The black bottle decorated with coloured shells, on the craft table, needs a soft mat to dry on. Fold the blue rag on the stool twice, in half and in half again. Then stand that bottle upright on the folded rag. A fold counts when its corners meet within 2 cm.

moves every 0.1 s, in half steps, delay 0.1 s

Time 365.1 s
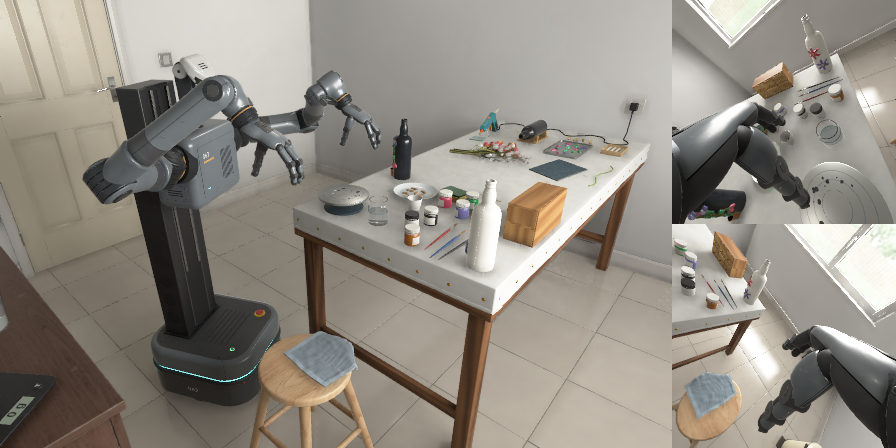C526 R460593506499600500595501470096t517487622i529606624m506607625r482607621e364590492 L516609624500600500405500530096t517513622i529394623m506393625r482393621e464608705

hold
Le492482509
Le484450522
Le475432529
Le474434525
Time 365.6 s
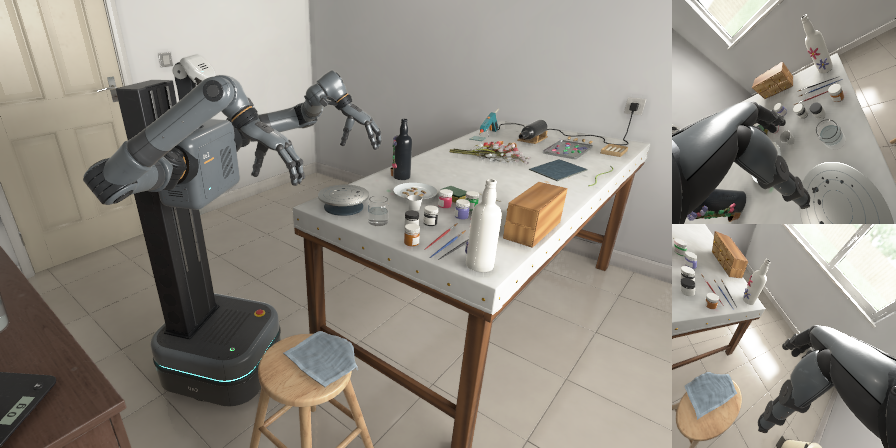C526 R460593506499600500595501470096t517487622i529606624m506607625r482607621e364590492 L516610624500600500405500530096t517513622i529394623m506393625r482393621e463603707

Le476442518
Le475442514
Le474444512
Le475448508
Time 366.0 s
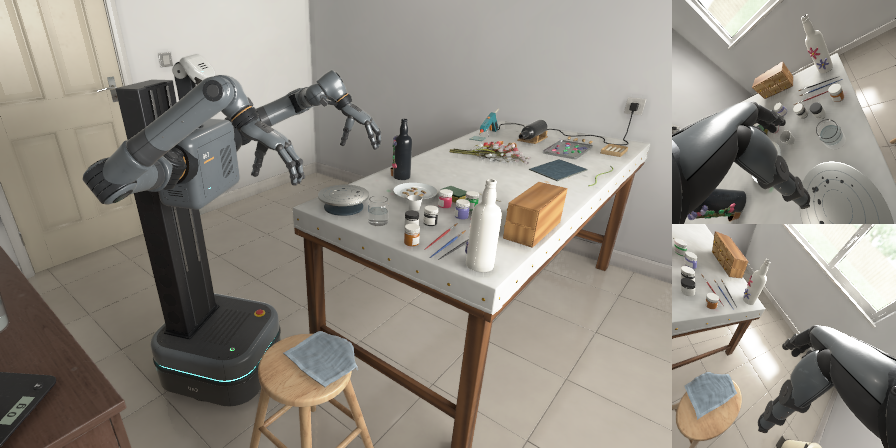C526 R460593506499600500595501470096t517487622i529606624m506607625r482607621e364590492 L516609624500600500405500530096t517513622i529394623m506393625r482393621e457589711

Le476454505
Le478458503
Le479458500
L501500502e480460498
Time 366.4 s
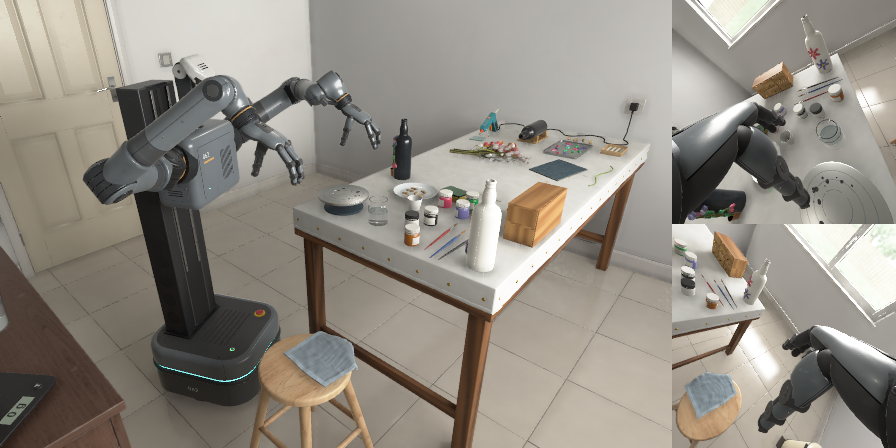C526 R460593506499600500595501470096t517487622i529606624m506607625r482607621e364590492 L516609624500600500405500530096t517513622i529394623m506393625r482393621e452579712

Le479460498
Le480462496
Le479462494
Le479462492
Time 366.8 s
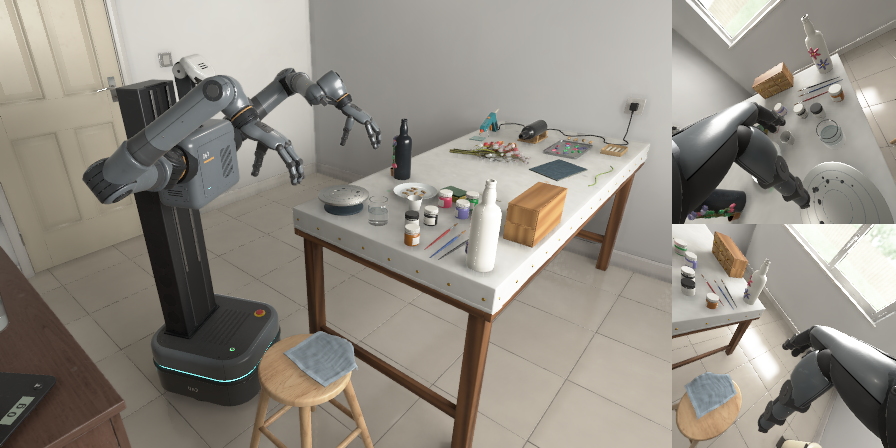C526 R460593506499600500595501470096t517487622i529606624m506607625r482607621e364590492 L516609624500600500405500530096t517513622i529394623m506393625r482393621e448570712

Le478462490
Le477460488
L501498502500498500500e479464488
Le487480493
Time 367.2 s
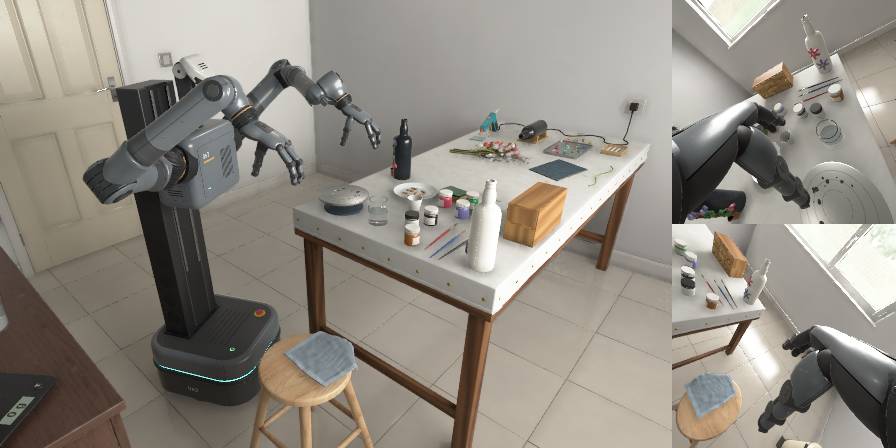C526 R460593506499600500595501470096t517487622i529606624m506607625r482607621e364590492 L516609624500600500405500530096t517513622i529394623m506393625r482393621e443562709

hold
L500502500
hold
hold
R503512501500502500500t500505501i499495501m500495500r500495500 L496500493500502500500t500495501i499505501m500506500r501506500
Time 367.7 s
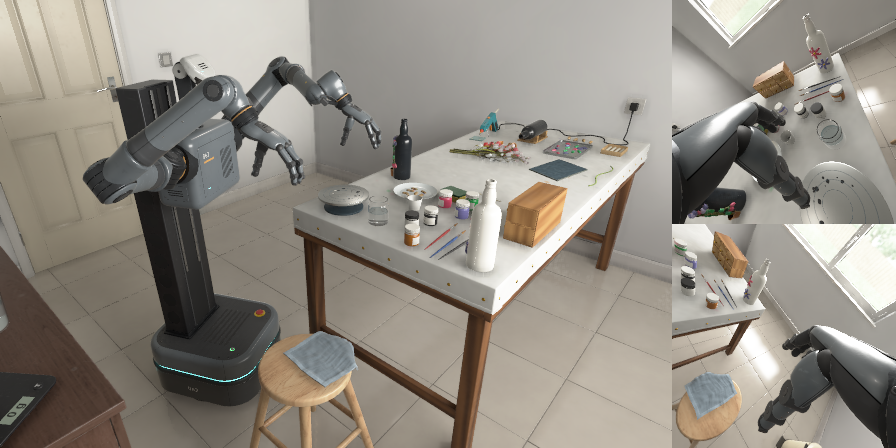C526 R460593506499600500595501470096t517487622i529606624m506607625r482607621e364590492 L516609624500600500404500529096t517513622i529394623m506393625r482393621e442560708

R507528502500504500500t500511502i499489501m500489500r501489500 L491502486500504500500t500489502i499511501m500511500r501511500
R515552502500510500500i499489501m500488500r501488500 L485504473500508500500i499511501m500512500r501512500
R521574502500514500500t500512501i499488500m500488500r501489500 L480504462500512500500t500488500i499512500m500512500r501512500
R526592502500516500500t500511500i499488500m500488500r501488500 L471506448500516500500t500489500i499512500m500512500r501512500
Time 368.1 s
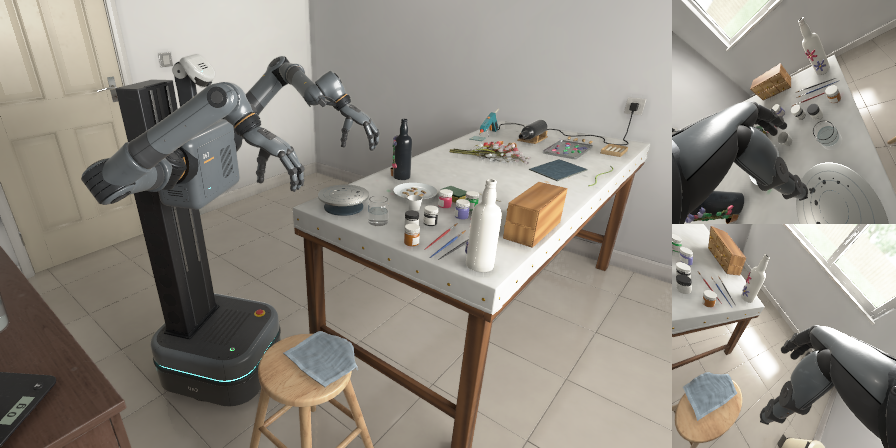C526 R462599506499600500594501466084t517496624i528596625m506598625r483597621e363591492 L514610621500600500405500533084t517504624i528404625m506403625r483403621e443559707

R526600502500516500500t500510500i499488500m500488500r501488500 L466508437500520500500t500490500i499512500m500512500r501512500
R526602502499516498500t500509500i499488500m500488500r501488500 L464508432500522500500t500488500i499512500m500512500r501512500e511482467
R528602504499518498500t500510500i499488500m500488500r501488500 L464508432500522500500t500488500i499512500m500512500r501512500e510480464
R528602504500518500500t500509500i499488500m500488500r501488500 L462508430500520500500t500490500i499512500m500512500r501512500
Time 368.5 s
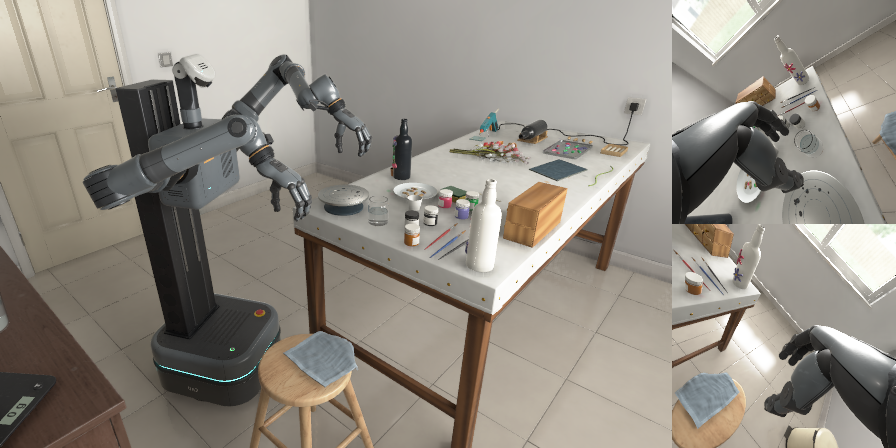C526 R467620507499600500589501455058t517508624i527582625m506584625r484583621e363595492 L507611608500600500411500545057t517492624i527418625m506417625r484417621e445557702

R528602504500518500500t500509500i499489500m500488500r501488500 L462508432500520500500t500491500i499511500m500512500r501512500
R528604504500518500500t500509500i499494500m500495500r500495500 L464508432500522500500t500491500i499506500m500505500r500505500
R526604504500518500500t500510500i500496500m500495500r500496500 L464508432498522501500t500495500i500501500m500502500r500504500e512490458
R526602504499518498500t500507498i500494498m500497499r500498500 L462508432498522501500t500493498i499506498m500503499e512490457
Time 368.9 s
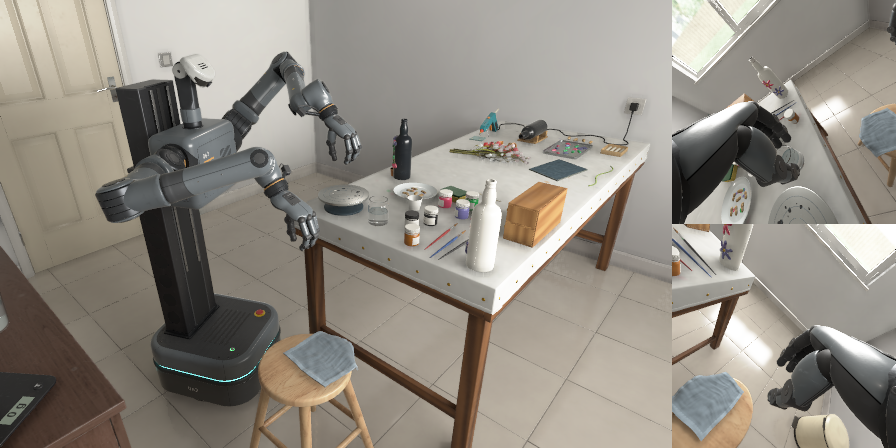C526 R472639507499600500583501445036t517517624i526570625m506571625r485571621e369603490 L500613595500600501418500557034t517481624i526430625m506429625r485430621e448554693

R526602502499518498500t500501500i500499500m500498500 L462506430500522500500t500499500i500501500m500503500e511492455
R528602504500518500500t500503499i500499500 L464508432500520500500t500496499i500503499m500501499e512496452
R528602504500518500500t501512497i500495499m500497499 L465508435500520500500t501488497i500506499m500503499e511498455
R526596502497516499500t500501500i500501500m500499500 L470506444498518501500t499500500i500499500m500501500e511498461
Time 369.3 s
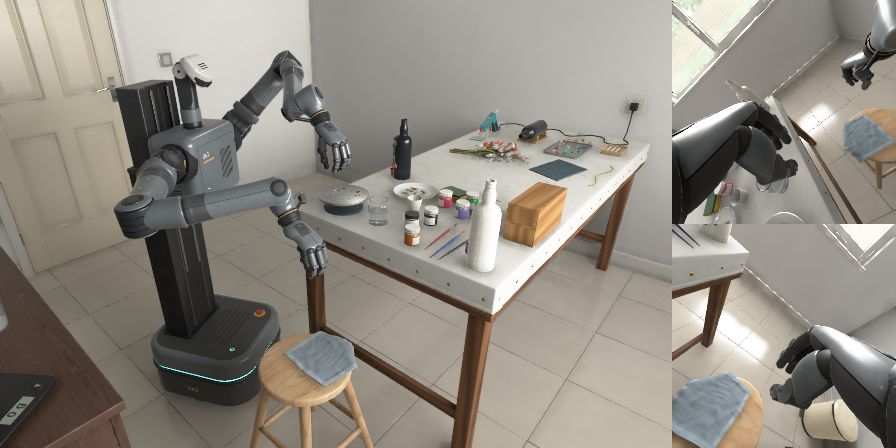C526 R479664508500600501574501433026t517524623i525566624m506568625r486568621e377615491 L491615578500600501430500571025t517475623i525434624m506432624r486432621e451552683

R520584504497514499500t500499501 L476506455498514501500t500494499i500503500m500502500
R514560504500510500500m500501501 L482504470498508501500t499506502i500495501m500499501
R509536501500506500500 L488502483499506498500
R504516501 L496500493
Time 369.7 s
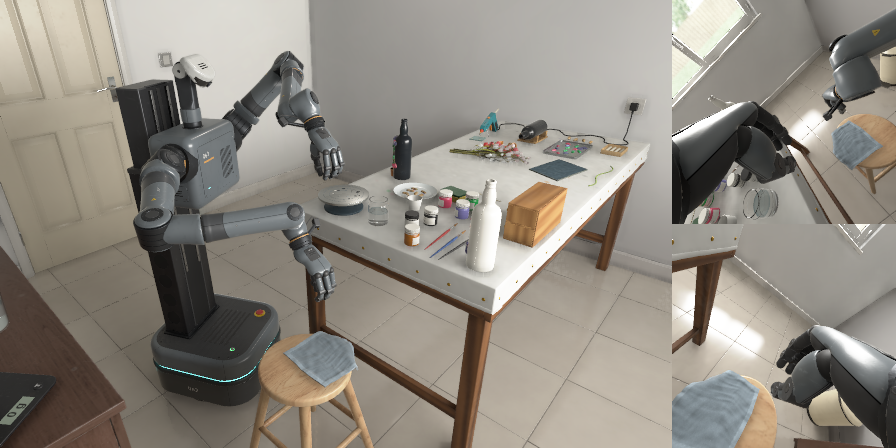C526 R484682509500600500567501425023t517527624i525567624m506567625r486568621e384624494 L486616568500600500438500578018t517469622i525436624m506434624r486432621e453552675

L497500499
hold
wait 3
R500502500 L500502500
R500510500e500512500 L500510500e500510500
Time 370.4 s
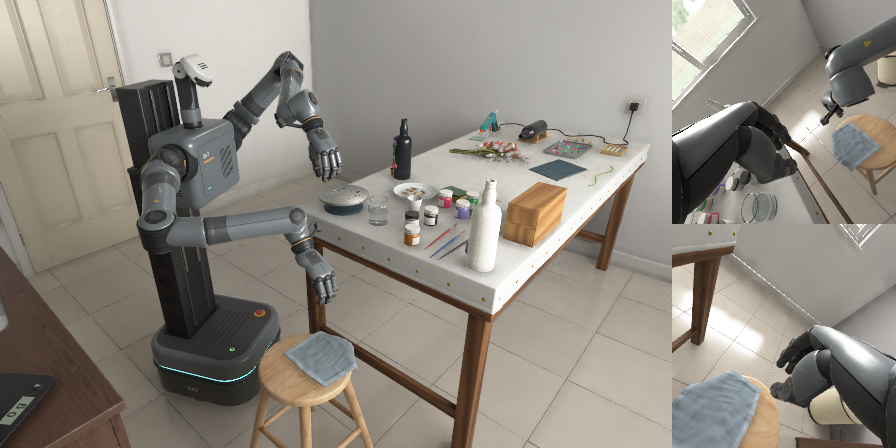C526 R484684509500600500566500425024t517526624i525567624m506567625r486568621e385625494 L485616567501600500439500579024t517474624i525432624m506433625r486432621e453552675

R500520500e500524500 L500520500e500522500
R500532500e500534500 L500532500e498534501
R500540500e500542500 L500540500e500540500
R500548500e500546500 L500550500e502544499
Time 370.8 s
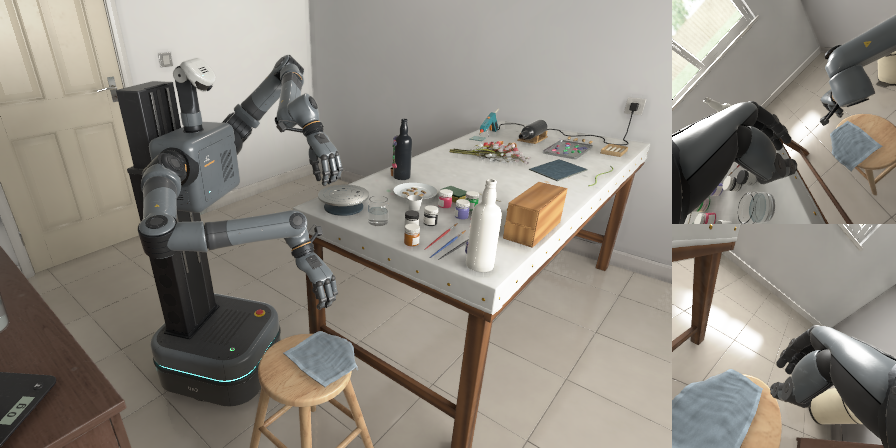C526 R484689509500600500566500425024t517526624i525567624m506567625r486568621e385629494 L485621567501600500439500579024t517474624i525432624m506433625r486432621e453556675

R500550500e501544502 L500550500e502544499
R500546500e500542500 L500546500e500542500
R500542500e500542500 L500542500e500542500
R500540500e500542500 L498540501e500542500
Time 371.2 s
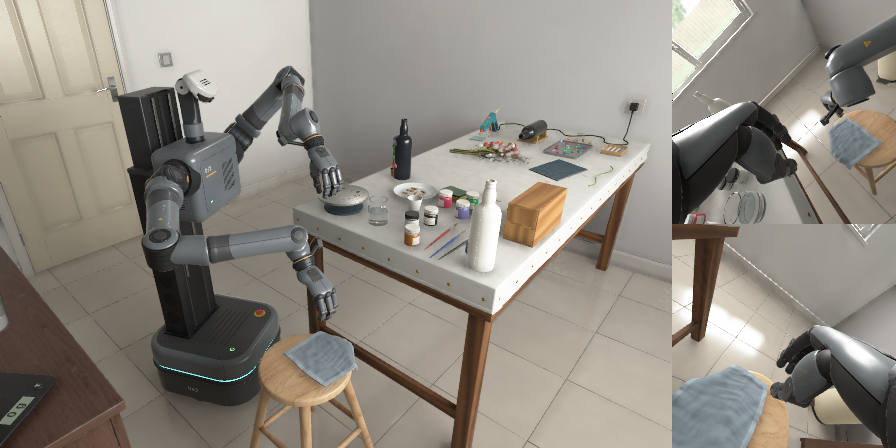C526 R484699509500600500566500425024t517526624i525567624m506567625r486568621e385639495 L485631567501600500439500579024t517474624i525432624m506433625r486432621e453566674

R500542500e500542500 L498542501e500542500
R500542500e500542500 L500542500e500542500
R501542502e500542500 L500542500e500542500
R501540502e500542500 L500540500e500542500
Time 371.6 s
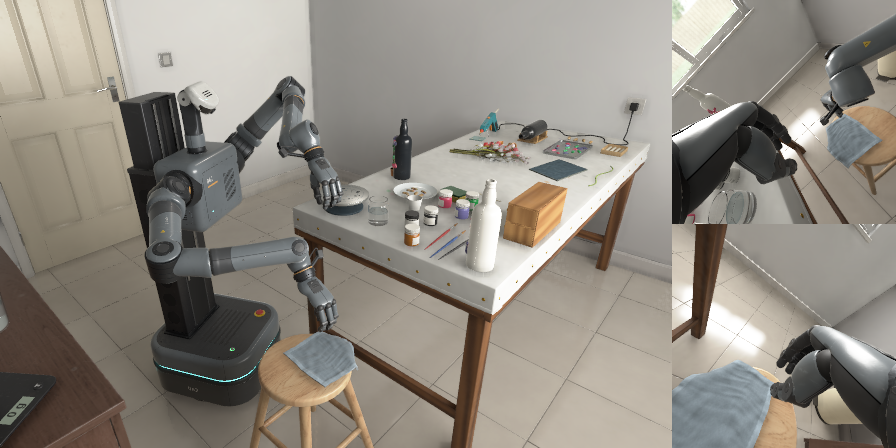C526 R484708509500600500566500425024t517526624i525567624m506567625r486568621e385648495 L485640567501600500439500579024t517474624i525432624m506433625r486432621e453575674

R498540501e500542500 L501540502e500542500
R498540501e500542500 L501540502e500542500
R500540500e500540500 L500540500e500542500
R500542500e500542500 L500542500e500542500
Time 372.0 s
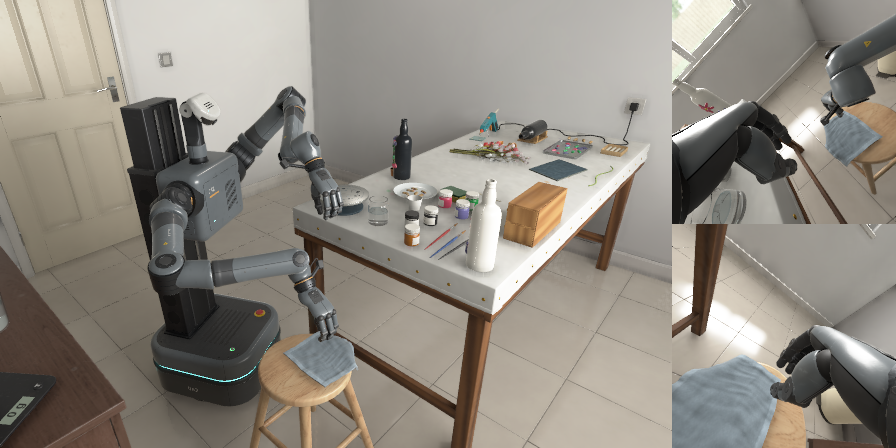C526 R484717509500600500566500425024t517526624i525567624m506567625r486568621e385657495 L485649567501600500439500579024t517474624i525432624m506433625r486432621e453584675

R500542500e500542500 L500542500e500542500
R500542500e500542500 L500542500e500542500
R500540500e500542500 L500540500e500542500
R500538500e500542500 L500540500e500542500
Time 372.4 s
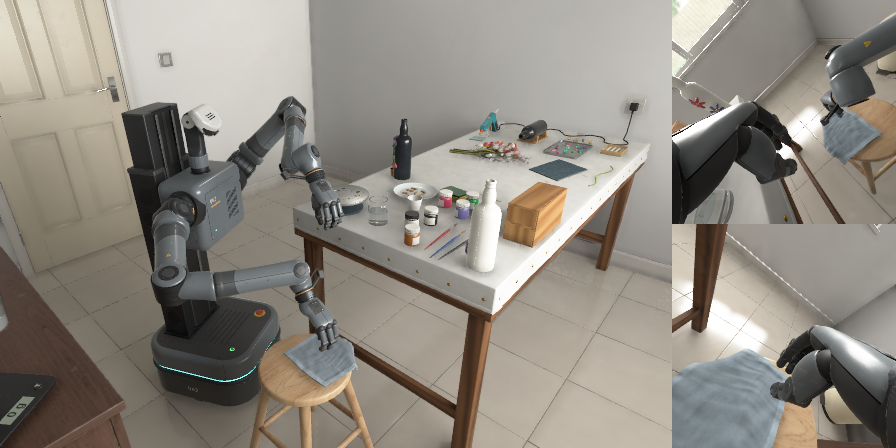C526 R484727509500600500566500425024t517526624i525567624m506567625r486568621e385666495 L485658567501600500439500579024t517474624i525432624m506433625r486432621e453593674

R500534500e500538500 L498534501e498540501
R500524500e499532498 L498524501e496534501
R500512500 L500512500
hold
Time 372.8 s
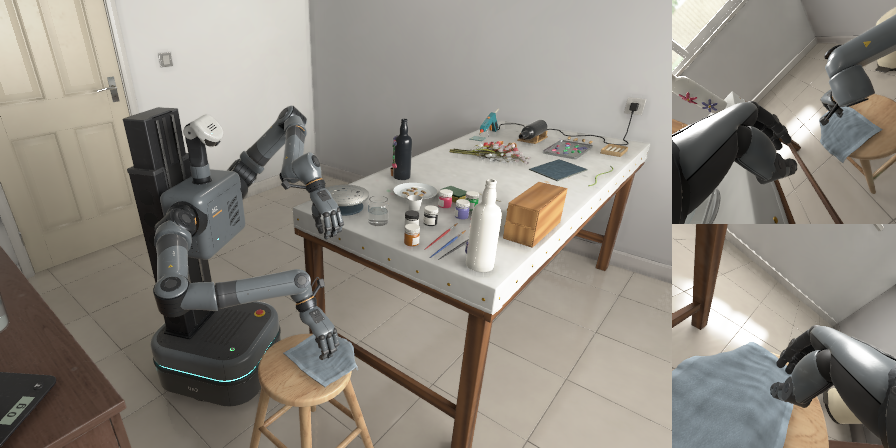C526 R484734509500600500566500425024t517526624i525567624m506567625r486568621e385675494 L485666567501600500439500579024t517474624i525432624m506433625r486432621e453601675

hold
hold
hold
hold
